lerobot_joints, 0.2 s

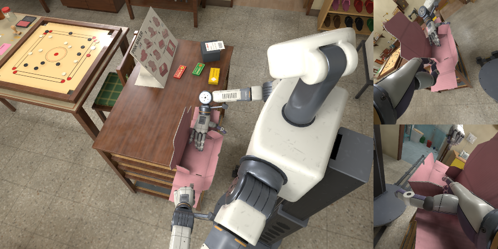R joints 13 29 -33 82 81 -80 -80, 375 -131 821, -21 15 -97, -13 97 18, 96, tips 106 14 81, 26 143 97, 4 123 124, -13 115 119, -42 124 83. L joints 16 81 -73 131 30 -17 12, 277 213 920, 6 -8 -99, -50 86 -10, 0, tips 33 -78 95, 29 -110 121, 5 -40 64, -10 -37 59, -22 -38 54. Torso joints 849. Base. Camera 83 432 1965, 32 -44 -84, -86 -50 -7
{"right_j1.pos": 13.4, "right_j2.pos": 29.0, "right_j3.pos": -32.9, "right_j4.pos": 82.3, "right_j5.pos": 81.5, "right_j6.pos": -79.5, "right_j7.pos": -79.7, "right_grip.pos": 100, "right_thumb_x.pos": 106.1, "right_thumb_y.pos": 13.5, "right_thumb_z.pos": 81.0, "right_index_x.pos": 26.4, "right_index_y.pos": 143.1, "right_index_z.pos": 96.9, "right_middle_x.pos": 4.3, "right_middle_y.pos": 123.2, "right_middle_z.pos": 123.8, "right_ring_x.pos": -13.0, "right_ring_y.pos": 115.3, "right_ring_z.pos": 119.3, "right_little_x.pos": -42.4, "right_little_y.pos": 124.4, "right_little_z.pos": 83.2, "left_j1.pos": 16.3, "left_j2.pos": 80.8, "left_j3.pos": -72.6, "left_j4.pos": 131.3, "left_j5.pos": 29.9, "left_j6.pos": -16.7, "left_j7.pos": 12.2, "left_grip.pos": 0, "left_thumb_x.pos": 32.7, "left_thumb_y.pos": -77.9, "left_thumb_z.pos": 94.5, "left_index_x.pos": 28.7, "left_index_y.pos": -109.8, "left_index_z.pos": 121.5, "left_middle_x.pos": 5.2, "left_middle_y.pos": -40.1, "left_middle_z.pos": 64.2, "left_ring_x.pos": -9.7, "left_ring_y.pos": -37.4, "left_ring_z.pos": 58.5, "left_little_x.pos": -22.2, "left_little_y.pos": -37.8, "left_little_z.pos": 54.3, "t1.pos": 849.5, "forward.pos": 0.0, "left.pos": 0.0, "turn_left.pos": 0.0}

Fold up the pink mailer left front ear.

{"right_j1.pos": 14.2, "right_j2.pos": 28.3, "right_j3.pos": -33.7, "right_j4.pos": 79.8, "right_j5.pos": 80.8, "right_j6.pos": -80.3, "right_j7.pos": -79.0, "right_grip.pos": 100, "right_thumb_x.pos": 106.2, "right_thumb_y.pos": 13.5, "right_thumb_z.pos": 80.8, "right_index_x.pos": 26.3, "right_index_y.pos": 143.2, "right_index_z.pos": 96.9, "right_middle_x.pos": 3.7, "right_middle_y.pos": 119.2, "right_middle_z.pos": 125.6, "right_ring_x.pos": -13.5, "right_ring_y.pos": 110.7, "right_ring_z.pos": 120.9, "right_little_x.pos": -42.7, "right_little_y.pos": 125.3, "right_little_z.pos": 81.8, "left_j1.pos": 3.5, "left_j2.pos": 80.8, "left_j3.pos": -68.2, "left_j4.pos": 131.8, "left_j5.pos": 10.8, "left_j6.pos": -16.8, "left_j7.pos": 25.2, "left_grip.pos": 0, "left_thumb_x.pos": 32.6, "left_thumb_y.pos": -77.9, "left_thumb_z.pos": 94.5, "left_index_x.pos": 28.6, "left_index_y.pos": -110.0, "left_index_z.pos": 121.5, "left_middle_x.pos": 5.2, "left_middle_y.pos": -40.7, "left_middle_z.pos": 63.7, "left_ring_x.pos": -9.7, "left_ring_y.pos": -37.2, "left_ring_z.pos": 59.1, "left_little_x.pos": -22.1, "left_little_y.pos": -37.9, "left_little_z.pos": 54.2, "t1.pos": 848.8, "forward.pos": 0.0, "left.pos": 0.1, "turn_left.pos": 0.0}
